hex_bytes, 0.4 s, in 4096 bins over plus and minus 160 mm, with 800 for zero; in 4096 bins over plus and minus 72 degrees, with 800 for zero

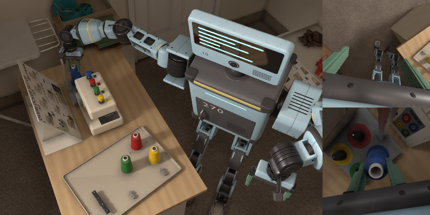R -455 1296 1263, -2 98 -21, -100 0 5, 39. L 353 1024 459, -1 100 0, -90 -1 43, 110. Base. Camera 1430, 1 79 61, 100 -1 0

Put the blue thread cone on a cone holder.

7D28038C6800800800BB7800800800800800800000800800800
